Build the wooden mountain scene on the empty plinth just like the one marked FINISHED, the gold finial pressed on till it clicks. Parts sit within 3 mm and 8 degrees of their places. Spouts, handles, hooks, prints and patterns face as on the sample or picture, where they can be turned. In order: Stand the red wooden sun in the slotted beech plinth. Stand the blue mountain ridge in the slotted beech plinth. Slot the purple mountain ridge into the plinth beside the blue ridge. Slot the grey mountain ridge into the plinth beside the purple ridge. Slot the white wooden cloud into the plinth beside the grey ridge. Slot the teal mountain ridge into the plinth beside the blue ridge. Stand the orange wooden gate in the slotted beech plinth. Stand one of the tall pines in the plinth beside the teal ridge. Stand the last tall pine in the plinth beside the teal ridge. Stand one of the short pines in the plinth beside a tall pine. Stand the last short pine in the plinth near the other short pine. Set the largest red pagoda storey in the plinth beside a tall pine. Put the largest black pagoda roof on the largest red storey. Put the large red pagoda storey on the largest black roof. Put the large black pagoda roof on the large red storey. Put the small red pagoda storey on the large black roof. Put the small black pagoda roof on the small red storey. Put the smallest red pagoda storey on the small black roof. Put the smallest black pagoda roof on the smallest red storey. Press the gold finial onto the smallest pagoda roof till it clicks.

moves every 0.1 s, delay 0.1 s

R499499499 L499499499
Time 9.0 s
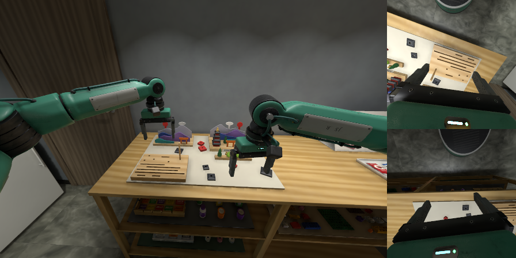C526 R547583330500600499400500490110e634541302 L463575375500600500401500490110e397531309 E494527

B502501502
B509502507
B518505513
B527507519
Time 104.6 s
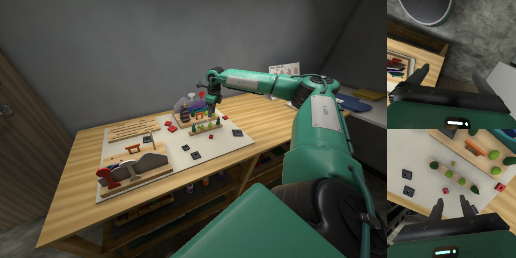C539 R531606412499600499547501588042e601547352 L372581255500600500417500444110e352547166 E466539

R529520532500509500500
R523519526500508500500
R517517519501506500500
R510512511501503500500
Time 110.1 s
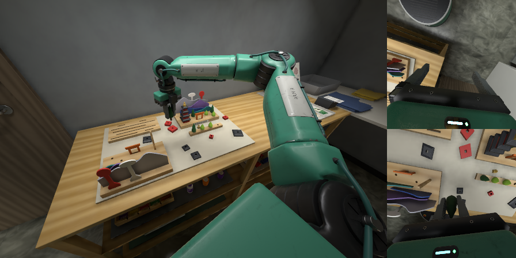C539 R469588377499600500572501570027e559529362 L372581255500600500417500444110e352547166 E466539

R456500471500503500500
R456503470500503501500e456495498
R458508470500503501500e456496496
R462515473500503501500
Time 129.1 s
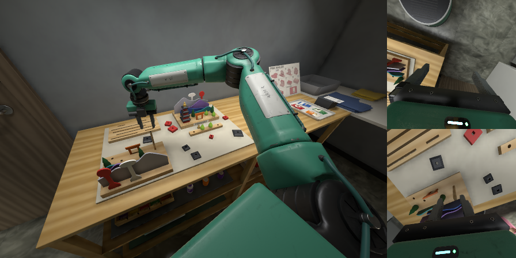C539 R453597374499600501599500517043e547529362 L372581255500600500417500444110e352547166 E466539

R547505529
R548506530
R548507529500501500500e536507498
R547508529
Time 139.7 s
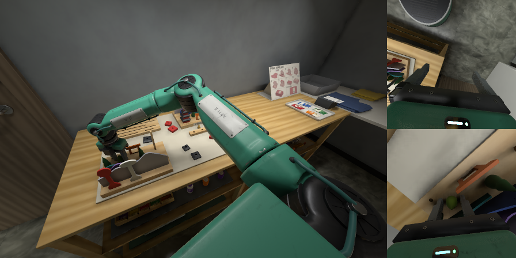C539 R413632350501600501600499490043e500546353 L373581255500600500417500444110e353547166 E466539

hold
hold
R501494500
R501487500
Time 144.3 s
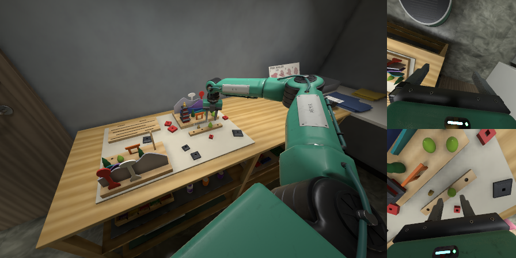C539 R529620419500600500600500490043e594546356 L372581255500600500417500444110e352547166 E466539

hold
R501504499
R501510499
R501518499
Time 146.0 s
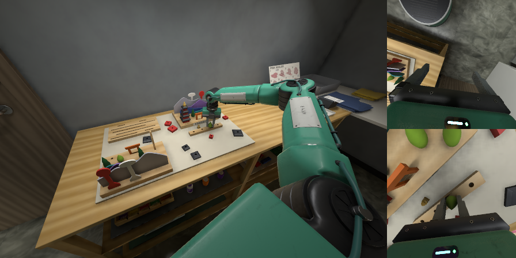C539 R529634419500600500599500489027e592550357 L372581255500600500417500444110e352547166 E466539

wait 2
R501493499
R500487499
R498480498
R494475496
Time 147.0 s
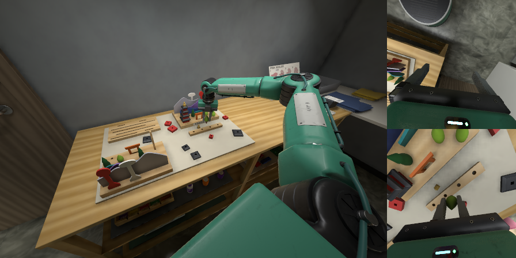C539 R518616414500600500599500490027e590544357 L372581255500600500417500444110e352547166 E466539

R459473478e477483506
R457475477e475484506
R457477476e473486506
R456479476e470487506
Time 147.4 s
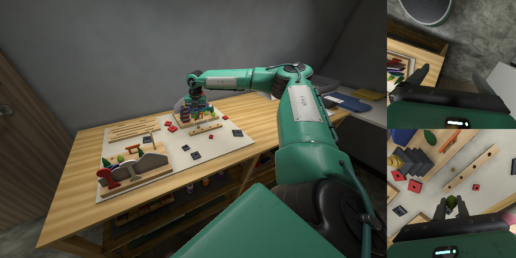C539 R499606404500600500599500490027e580537360 L372581255500600500417500444110e352547166 E466539

R456481476e469488505
R455482476500499501500e467487504
R455484476
R454485475
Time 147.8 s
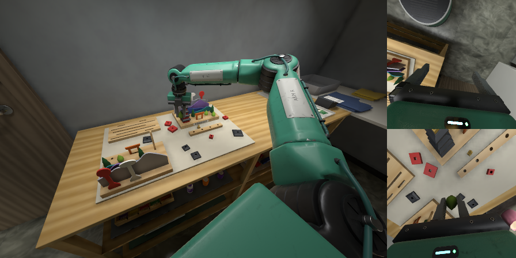C539 R479598394500600500600500490027e566531361 L372581255500600500417500444110e352547166 E466539

R454487475500500500500
R454488475
R454489475
R454491475
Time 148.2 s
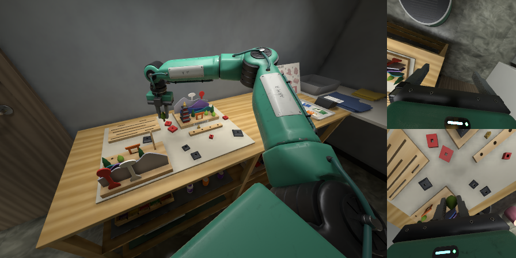C539 R459593383500600500600499490027e548527362 L372581255500600500417500444110e352547166 E466539

R454494475e455494494
R454496476
R454498476
R454501475
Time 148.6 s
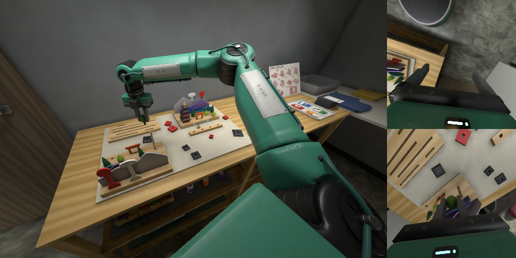C539 R438591373501600500600499490027e529525358 L372581255500600500417500444110e352547166 E466539

R454506475
R454509476
R456515477
R458520478
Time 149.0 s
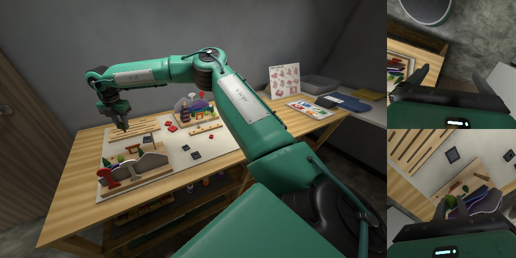C539 R417595363501600500600499490027e509529353 L373581255500600500417500444110e353547166 E466539

R463528479
R468534482
R476539487
R483541491
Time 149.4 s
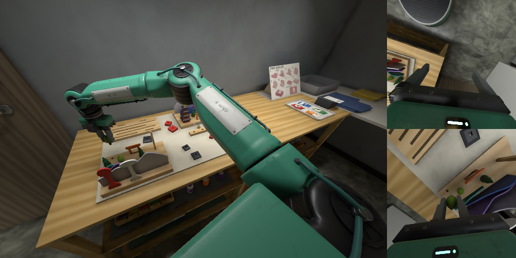C539 R403610355501600500600499490027e494539347 L373581255500600500417500444110e353547167 E466539

R490536495
R496529497
R500519498
R501511499e495505497
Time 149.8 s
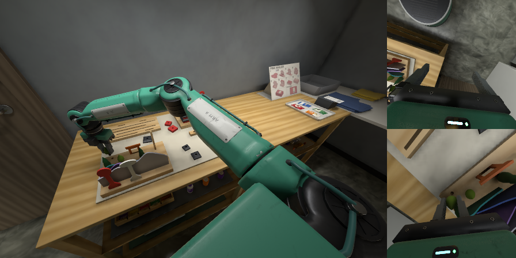C539 R399624353500600500600500490027e490547346 L373581255500600500417500444110e353547166 E466539

R501505499
hold
R502499500
hold
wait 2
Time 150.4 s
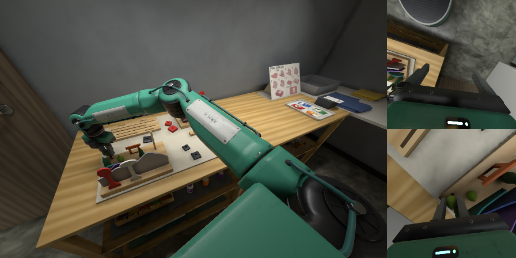C539 R399625353500600500600500490027e489547345 L373581255500600500417500444110e353547166 E466539

R502499500
R503499500
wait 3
R501499500
R502500500
R502502500
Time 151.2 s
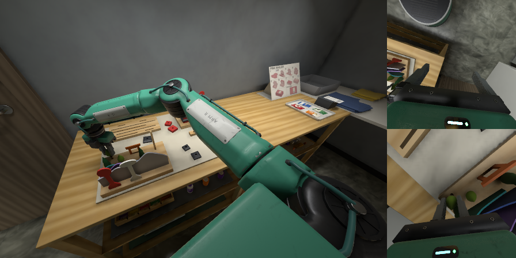C539 R400625353500600500600500490027e490547346 L373581255500600500417500444110e353547166 E466539

R502502500
R501502500
R501502499
R501502499
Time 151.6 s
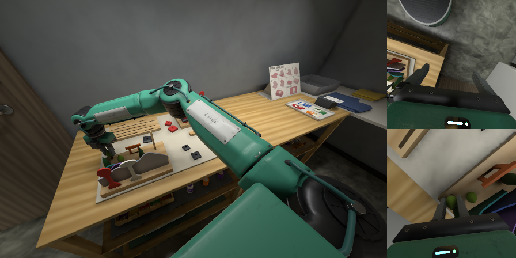C539 R400627353500600500600500490027e489548346 L373581255500600500417500444110e353547166 E466539

R501502500
R502502500
R502503500
R501504500
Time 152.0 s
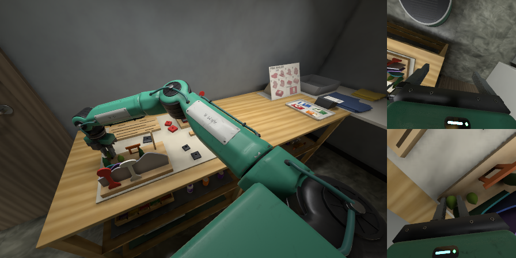C539 R400629353500600500600500490027e489548346 L373581255500600500417500444110e353547167 E466539

R501505500
R501505500
R501505500
R501505500
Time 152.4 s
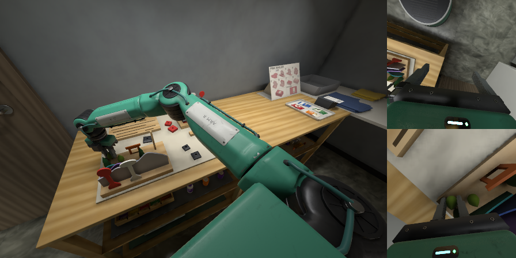C539 R400631353500600500600500490027e489550346 L373581255500600500417500444110e353547167 E466539

hold
R502500500
hold
hold
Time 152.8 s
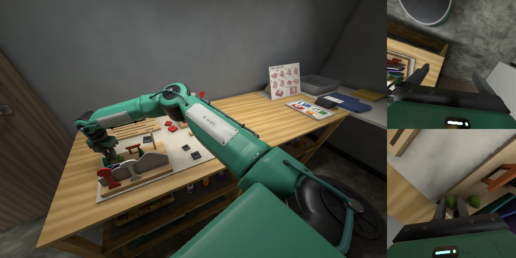C539 R400632353500600500600500490027e489550346 L373581255500600500417500444110e353547167 E466539

R501499500500500500510
hold
hold
hold
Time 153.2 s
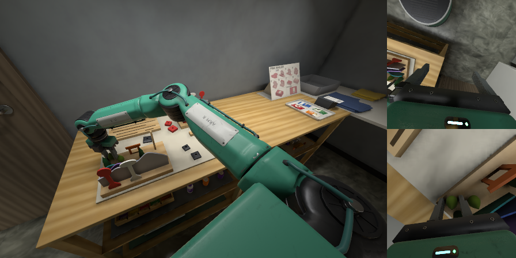C539 R400632354501600500600499490037e489551345 L373581255500600500417500444110e353547166 E466539

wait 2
R501493499
R502486499
R502479500
R504475502501499500500
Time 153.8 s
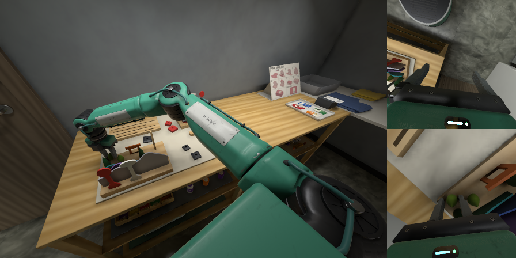C539 R400628353501600500600499490037e489548346 L373581255500600500417500444110e353547166 E466539

R512470510502495500500
R522469519504492500500
R531474529505488500500
R538483535506486500500
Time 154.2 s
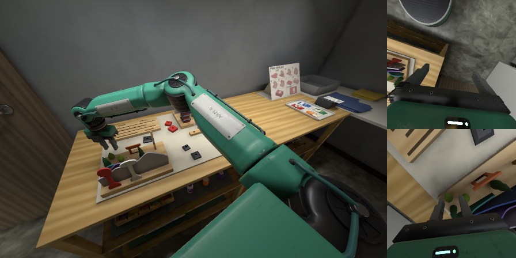C539 R406616359500600504600500499037e499539350 L373581255500600500417500444110e353547167 E466539

R540491537507485501500
R541495538508484501500
R540499538507484501500
R539502537507484502500
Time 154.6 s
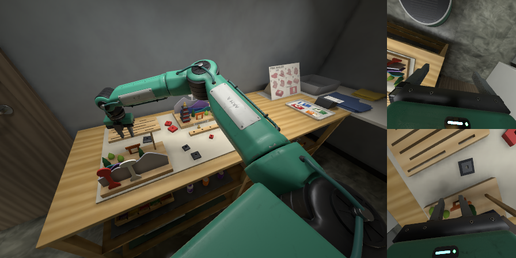C539 R423613376497599515597500523037e517535358 L373581255500600500417500444110e353547166 E466539

R540505537507484502500e541501513
R540506537507485502500e541503511
R539507537506485503500e542507510
R539509537506484504500e543511509
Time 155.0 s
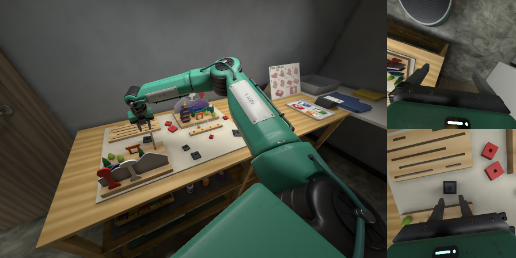C539 R440615392489597523589500545037e536536363 L373581255500600500417500444110e352547166 E466539

R538511536506485504500e542514507
R537513534506485504500e539515505
R535515532505486504500e536516503
R532516530504487504500
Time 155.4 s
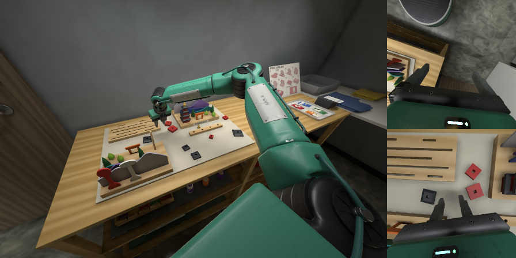C539 R456621408477593527576500565037e555542365 L372581255500600500417500444110e352547166 E466539

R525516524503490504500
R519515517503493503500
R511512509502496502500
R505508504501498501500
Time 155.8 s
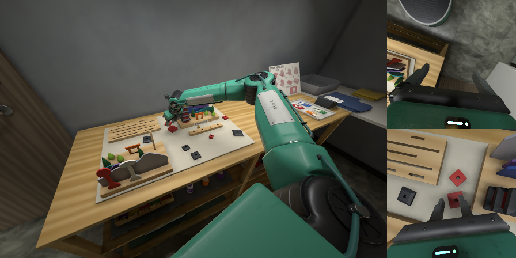C539 R465628417468591527566501575037e563548365 L372581255500600500417500444110e352547166 E466539

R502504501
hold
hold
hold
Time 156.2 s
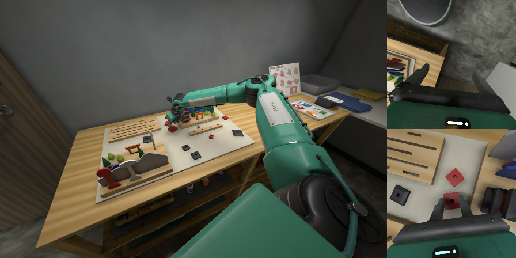C539 R466630418467590527565501576037e564549366 L372581255500600500417500444110e352547166 E466539

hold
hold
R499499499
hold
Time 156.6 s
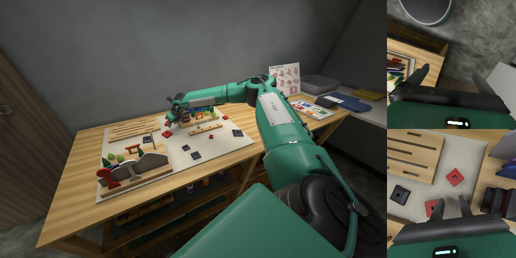C539 R466630418468591527566501576037e563549366 L372581255500600500417500444110e352547166 E466539

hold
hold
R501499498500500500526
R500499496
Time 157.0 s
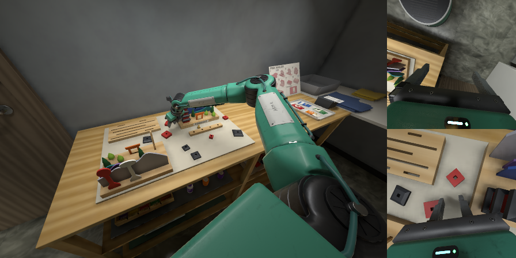C539 R466630418468591527566501576040e563549366 L372581255500600500417500444110e352547166 E466539

R498499495
R496500492500499500500
R492502483
R489503475500499500500
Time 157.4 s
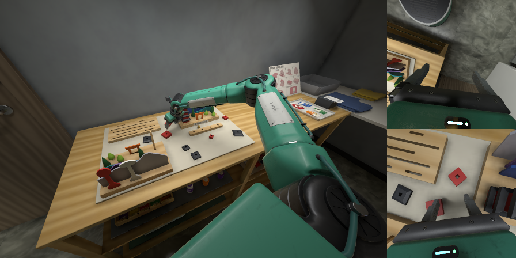C539 R464630415467591527565501576063e562549366 L372581255500600500417500444110e352547166 E466539

R487504473500499500500e489497501
R488507474500499500500e488497501
R492512483
R498514494
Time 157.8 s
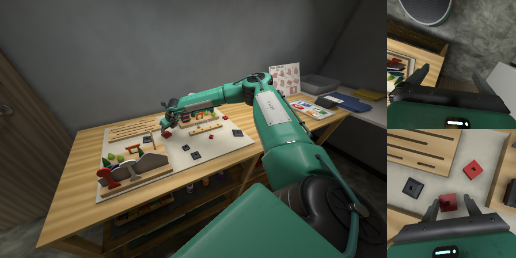C539 R459633404467591527564500577063e559548366 L372581255500600500417500444110e352547166 E466539

R501513499
R501508499
hold
R501500499
